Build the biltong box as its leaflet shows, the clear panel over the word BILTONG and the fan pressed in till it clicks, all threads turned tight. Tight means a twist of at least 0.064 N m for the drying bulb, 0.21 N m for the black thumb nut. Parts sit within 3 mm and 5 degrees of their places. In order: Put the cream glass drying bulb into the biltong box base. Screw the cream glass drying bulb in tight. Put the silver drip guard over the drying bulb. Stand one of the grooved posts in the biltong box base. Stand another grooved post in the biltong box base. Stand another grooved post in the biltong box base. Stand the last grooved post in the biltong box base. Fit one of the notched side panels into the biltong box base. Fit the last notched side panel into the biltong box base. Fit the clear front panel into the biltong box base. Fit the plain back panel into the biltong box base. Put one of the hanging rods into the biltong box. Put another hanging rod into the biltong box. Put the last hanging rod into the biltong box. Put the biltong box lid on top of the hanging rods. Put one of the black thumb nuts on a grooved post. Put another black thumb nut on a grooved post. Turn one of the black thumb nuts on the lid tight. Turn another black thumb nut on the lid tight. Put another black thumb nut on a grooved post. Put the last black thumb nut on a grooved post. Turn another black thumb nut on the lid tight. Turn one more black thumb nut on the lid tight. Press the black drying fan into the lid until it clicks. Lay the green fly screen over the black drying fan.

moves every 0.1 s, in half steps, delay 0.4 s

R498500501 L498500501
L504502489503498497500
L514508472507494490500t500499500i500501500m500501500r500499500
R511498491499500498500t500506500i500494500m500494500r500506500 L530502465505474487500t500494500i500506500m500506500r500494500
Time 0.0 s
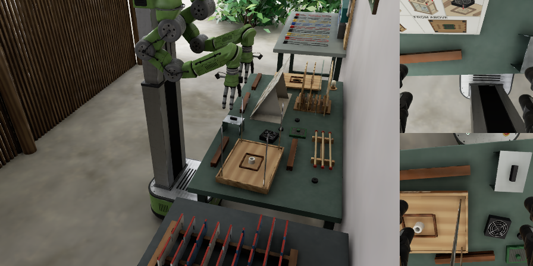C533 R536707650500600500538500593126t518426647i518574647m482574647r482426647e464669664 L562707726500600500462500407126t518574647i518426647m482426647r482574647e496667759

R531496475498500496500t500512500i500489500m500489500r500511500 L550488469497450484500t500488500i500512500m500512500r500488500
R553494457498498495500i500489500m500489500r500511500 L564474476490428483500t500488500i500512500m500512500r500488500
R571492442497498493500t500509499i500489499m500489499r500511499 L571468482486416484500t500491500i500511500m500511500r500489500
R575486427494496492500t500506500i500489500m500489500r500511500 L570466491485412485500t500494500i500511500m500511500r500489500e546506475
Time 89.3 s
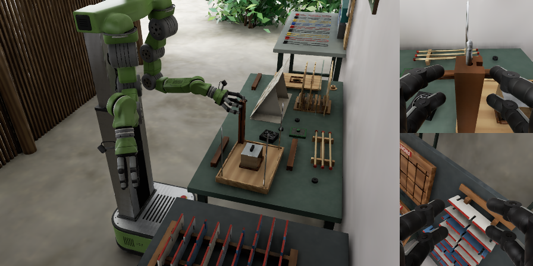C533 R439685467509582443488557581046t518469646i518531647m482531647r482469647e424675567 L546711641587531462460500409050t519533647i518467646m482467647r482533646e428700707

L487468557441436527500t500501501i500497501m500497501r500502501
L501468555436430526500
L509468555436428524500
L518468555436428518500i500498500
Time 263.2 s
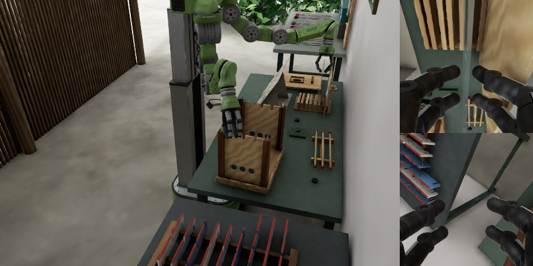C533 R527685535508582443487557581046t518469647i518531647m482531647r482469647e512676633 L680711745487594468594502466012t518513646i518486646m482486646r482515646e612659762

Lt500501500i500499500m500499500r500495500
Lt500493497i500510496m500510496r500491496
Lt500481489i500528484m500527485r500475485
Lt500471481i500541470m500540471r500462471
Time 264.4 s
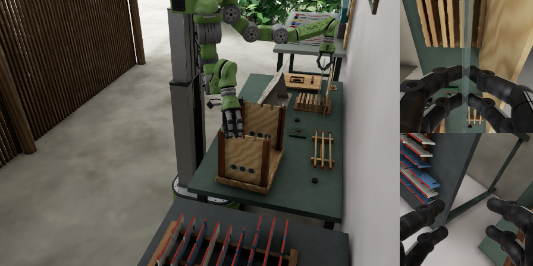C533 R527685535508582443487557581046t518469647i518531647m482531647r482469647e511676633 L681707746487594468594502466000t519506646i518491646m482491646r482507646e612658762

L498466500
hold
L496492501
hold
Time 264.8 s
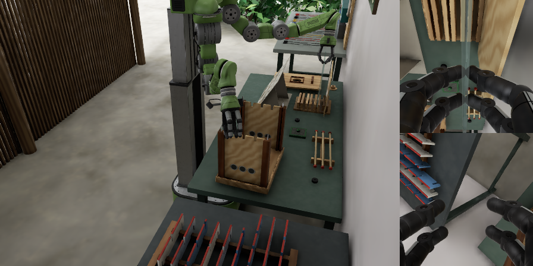C533 R527685535508582443487557581046t518469647i518531647m482531647r482469647e511676633 L680696745487594468594501466000t519506646i518491646m482491646r482506646e612652762

hold
L489488523504490499500
L483480547506476499500
L475470576507462496500
L469464592509454496500
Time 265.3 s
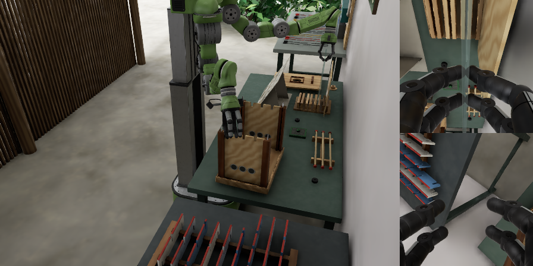C533 R527685535508582443487557581046t518469647i518531647m482531647r482469647e511676633 L681693745487594468594501466000t519506646i518491646m482491646r482506646e613649762

L465462603511446495500
L464462605511438495500
L463466603511434495500
L461468602511430493500
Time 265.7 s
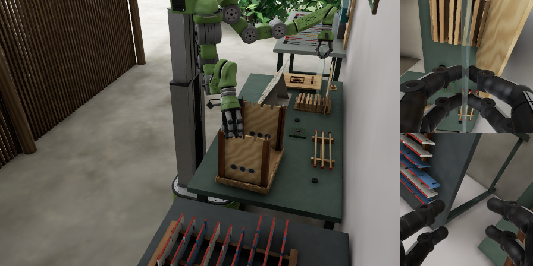C533 R527685535508582443487557581046t518469647i518531647m482531647r482469647e511676633 L678691754493595470598501481000t519506646i518491646m482491646r482506645e608651766

L456474601510426491500
L453478604510420489500
L451482602507416488500
L448486601506412484500
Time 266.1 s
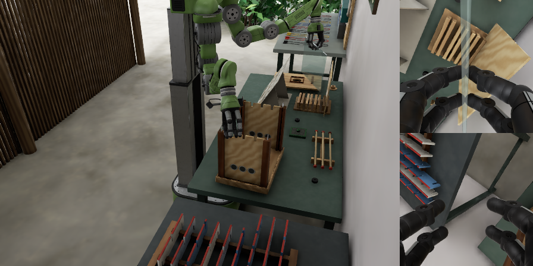C533 R527684535508582443487557581046t518469647i518531647m482531647r482469647e511676633 L672684775509597477597496523000t519506646i518491646m482491646r482506645e598655773

L446492599504410481500
L446498599501410479500
L446502599499412478500
L443506598498412476500
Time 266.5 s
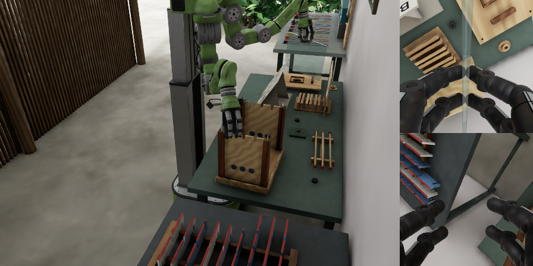C533 R527684535508582443487557581046t518469647i518531647m482531647r482469647e512676633 L664680796525596492570487570000t519506646i518491646m482491646r482506645e588662778

L443510596496416474500
L443514596493420473500
L446516593492428473500
L449516588490434474500
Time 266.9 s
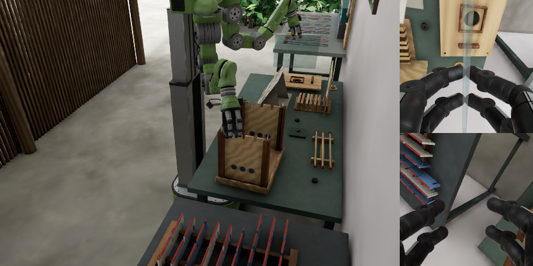C533 R527684535508582443487557581046t518469647i518531647m482531647r482469647e512676633 L654680817538592513514481597000t519506646i518491646m482491646r482506645e581675782

L457512570493450479500
L468508549494464485500
L483502525498480490500
hold
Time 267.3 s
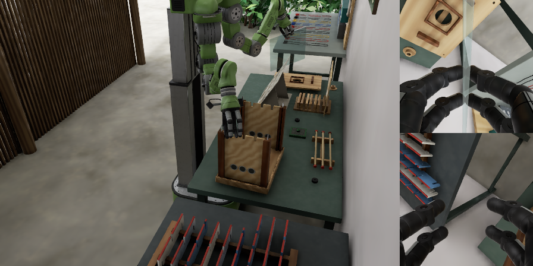C533 R527684535508582443487557581046t518469647i518531647m482531647r482469647e512676633 L643683837542585531456489589000t519506646i518491646m482491646r482506645e576687787

L496494499
hold
hold
Le484472483
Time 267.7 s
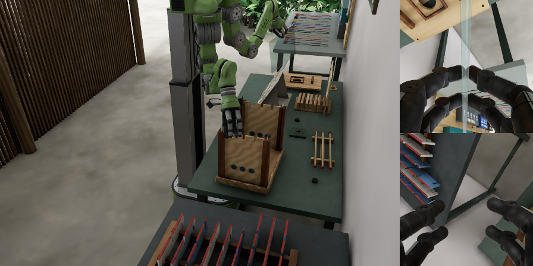C533 R527684535508582443487557581046t518469647i518531647m482531647r482469647e512676633 L637686849542582538432500574000t519506646i518491646m482491646r482506645e572691789

hold
L497494497
hold
hold
Le482472484
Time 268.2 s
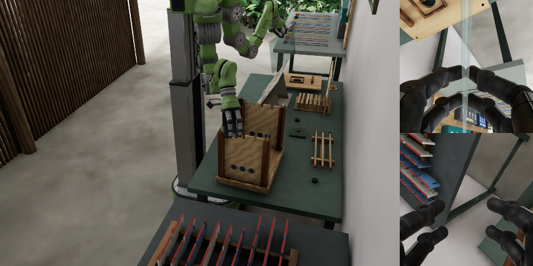C533 R527684535508582443487557581046t518469647i518531647m482531647r482469647e512676633 L637686849542582539432500573000t519506646i518491646m482491646r482506645e572691789

hold
B499499500
B494495500
B487489500
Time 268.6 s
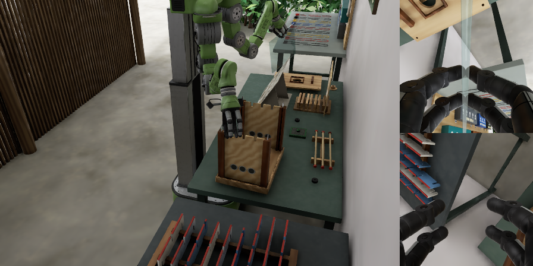C533 R527684535508582443487557581046t518469647i518531647m482531647r482469647e512676633 L637686848542582539432500573000t519506646i518491646m482491646r482506645e572691789

B479483500
L486488495 B472477501
B465472501
B459467501
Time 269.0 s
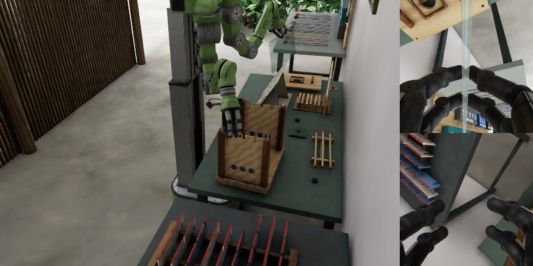C533 R526684535508582443487557581046t518469647i518531647m482531647r482469647e511676633 L636686848542582538432500574000t519506646i518491646m482491646r482506645e571691789

B455463500
B451459500
Lt500471481i500543467m500541468r500461470 B447457500
B445455501
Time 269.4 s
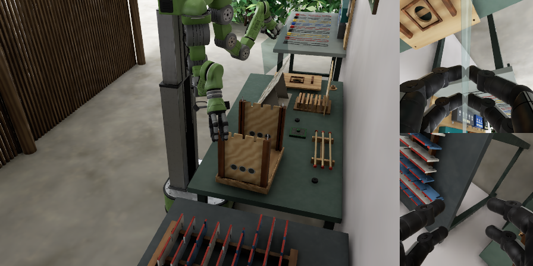C533 R511684529508582443487557581046t518469647i518531647m482531647r482469647e498676628 L620686843542582539432500573000t519506646i518491646m482491646r482506645e558691784

B444454501
B443453501
B443454501
B445455501
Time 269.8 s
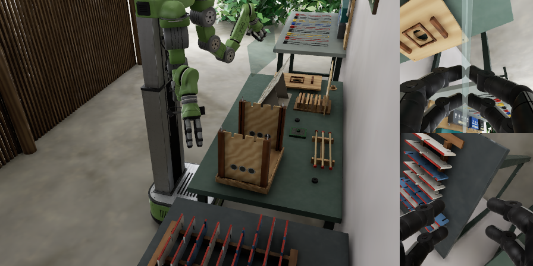C533 R490684521508582443487557581046t518469647i518531647m482531647r482469647e474676619 L599686835542582539432500573000t519506646i518491646m482491646r482506645e534691776

B447457500
B450460500
B454463500
B460467501
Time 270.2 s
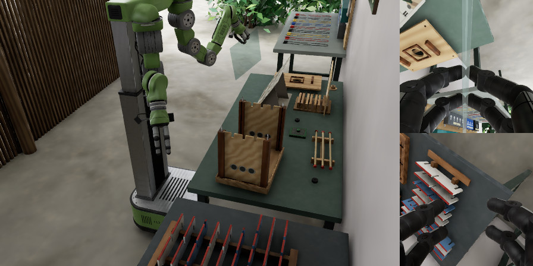C533 R458684509509582443487557581046t518469647i518531647m482531647r482469647e446676609 L566685824542582539432500573000t519506646i518491646m482491646r482506645e505691765

B466472501
B472477501
B479483500
B486488500
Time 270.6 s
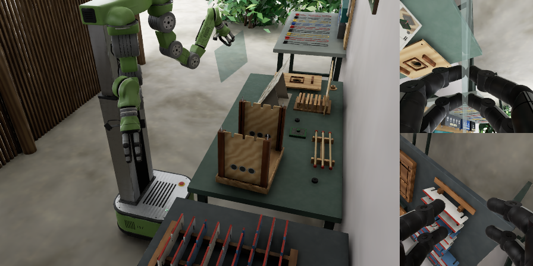C533 R436685501509582443487557581046t518469647i518531647m482531647r482469647e421676600 L544685816542582539432500573000t519506646i518491646m482491646r482506645e480691756

hold
hold
hold
hold
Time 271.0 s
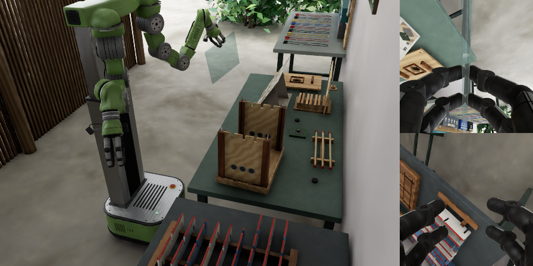C533 R421685495509582443487557581046t518469647i518531647m482531647r482469647e406676594 L528685810542582539432500573000t519506646i518491646m482491646r482506645e465691751

hold
hold
hold
hold
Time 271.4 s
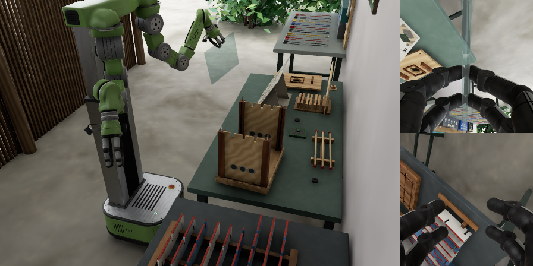C533 R421684495509582443486557581046t518469647i518531647m482531647r482469647e404676593 L528686810542582539432500573000t519506646i518491646m482491646r482506645e463691750

hold
hold
L506486480500508500500
L512474456500516500500
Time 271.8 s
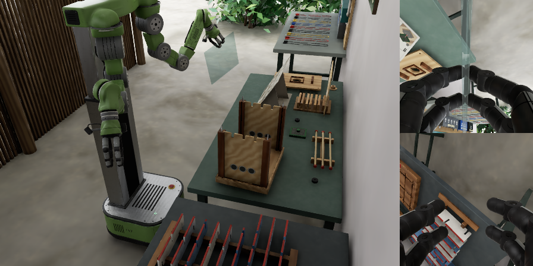C533 R420684495509582443487557581046t518469647i518531647m482531647r482469647e404676594 L527685810542582539432500573000t519506646i518491646m482491646r482506645e463691750

L523460431500524500500
L530454415500528502500
L536450407500532502500
L538452405500534502500
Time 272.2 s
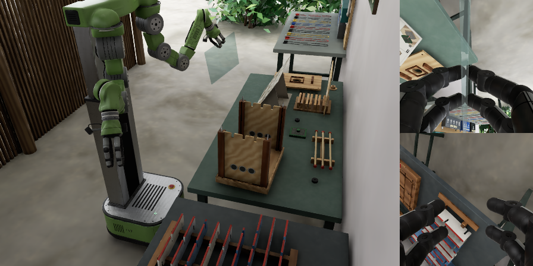C533 R421684496509582443487557581046t518469647i518531647m482531647r482469647e404676594 L529684808543582537434500575000t519506646i518491646m482491646r482506645e464690750

L538452405500536502500
L535452404500536502500
L533452402500534500500
L532454400500534500500
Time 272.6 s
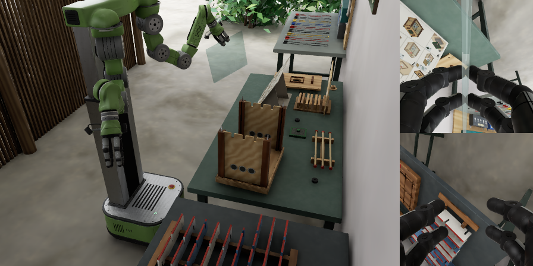C533 R421684495509582443487557581046t518469647i518531647m482531647r482469647e404676594 L536676790548583529451499587000t519506646i518491646m482491646r482506645e467686746

L532456400502534500500
L533456402502534500500
L531458403502534500500
L530458401502534500500
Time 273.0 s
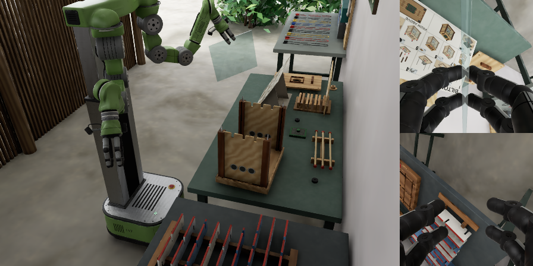C533 R421684495509582443487557581046t518469647i518531647m482531647r482469647e404676594 L543668773551584518470497595000t519506646i518491646m482491646r482506645e471678740

L526460400503534497500
L524460398503532497500
L521460397503534497500
L521460397504534499500
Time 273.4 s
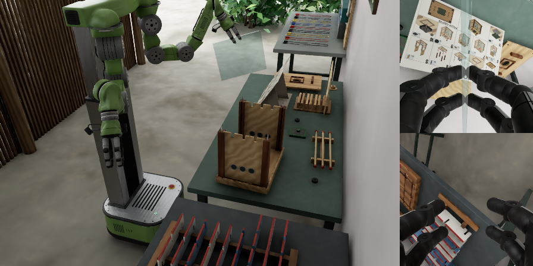C533 R421685495509582443487557581046t518469647i518531647m482531647r482469647e404676594 L551660749553584505497495600000t519506646i518491646m482491646r482506645e473669734

L519462397504534499500
L519464397503534497500
L515464396503534497500
L511466397506534499500
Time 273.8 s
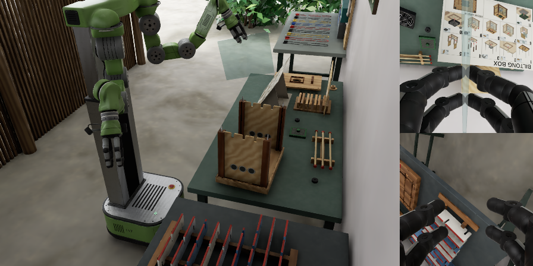C533 R421685495509582443487557581046t518469647i518531647m482531647r482469647e404676594 L556653730554584497517493598000t519506646i518491646m482491646r482506645e477662726

L507466396506536499500
L504466394505536497500
L504468394505536497500
L502470395506536499500
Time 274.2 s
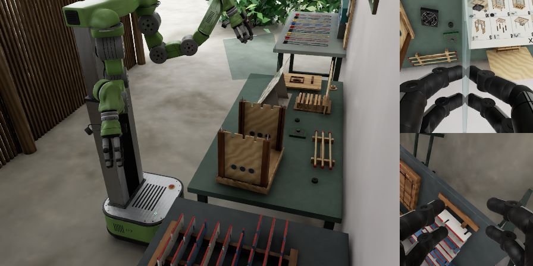C533 R421685495509582443487557581046t518469647i518531647m482531647r482469647e404676594 L561646705551585486543489590000t519506646i518491646m482491646r482506645e482655718

L498470394506538501500
L492472393506538501500
L486474394506540501500
L482474395506540499500
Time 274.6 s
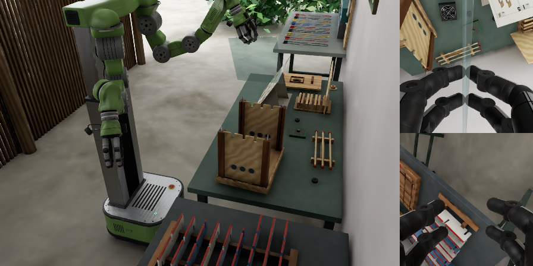C533 R421685495509582443487557581046t518469647i518531647m482531647r482469647e404676594 L562640683546586477564485575000t519506646i518491646m482492646r482507645e486648709

L480474396506540501500
L476476397507542503500
L468480399509544502500
L460484398507546504500
